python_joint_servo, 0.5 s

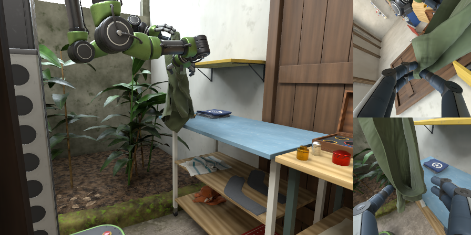R joints -3 5 90 72 -101 18, 538 13 1108, 46 79 -41, 87 -50 0, 77, tips 0 -48 145, 12 47 147, -12 47 147. L joints 12 -2 129 38 -74 -92, 547 118 1320, 47 -88 -3, 67 38 -64, 0, tips 0 20 143, 12 4 145, -12 3 145. Torso joints 834. Base. Camera -25 -926 1073, 49 85 -18, 87 -50 0
right.servo_j([-0.053, 0.088, 1.574, 1.264, -1.756, 0.313])
right.gripper.move(0.077)
right.move_thumb(0.000, -0.048, 0.145)
right.move_index(0.012, 0.047, 0.147)
right.move_middle(-0.012, 0.047, 0.147)
left.servo_j([0.213, -0.041, 2.252, 0.664, -1.284, -1.604])
left.gripper.move(0.000)
left.move_thumb(0.000, 0.020, 0.143)
left.move_index(0.012, 0.004, 0.145)
left.move_middle(-0.012, 0.003, 0.145)
torso.move(0.834)
base.move(0.000, 0.000, 0.000)

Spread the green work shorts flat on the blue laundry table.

right.servo_j([-0.063, 0.100, 1.593, 1.154, -1.790, 0.182])
right.gripper.move(0.078)
left.servo_j([0.213, -0.042, 2.253, 0.665, -1.282, -1.606])
left.move_thumb(0.000, 0.002, 0.136)
left.move_index(0.012, 0.019, 0.136)
left.move_middle(-0.012, 0.019, 0.136)
